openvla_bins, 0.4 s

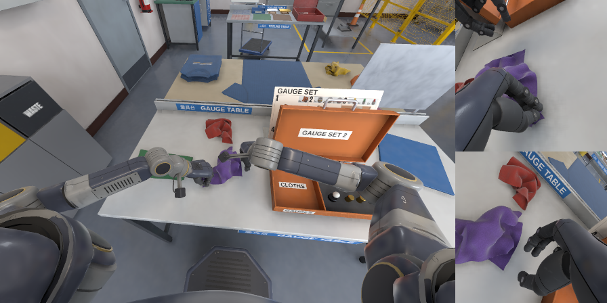R 69 46 615, 0 62 79, -8 -78 62, 32, tips 15 23 124, 24 70 126, 6 70 125, -10 41 66, -21 39 60. L -91 130 649, 0 61 79, -91 33 -25, 0, tips 14 -41 124, 24 -48 125, 5 -50 125, -10 -43 56, -22 -42 51. Base. Head 5 52. Camera 607, 0 -61 -79

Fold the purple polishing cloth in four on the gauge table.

128 128 128 128 128 128 86 128 128 128 128 128 128 128 128 128 128 128 128 128 128 128 124 114 114 128 139 142 0 128 128 128 128 128 128 128 128 128 128 128 128 128 128 128 128 128 128 128 128
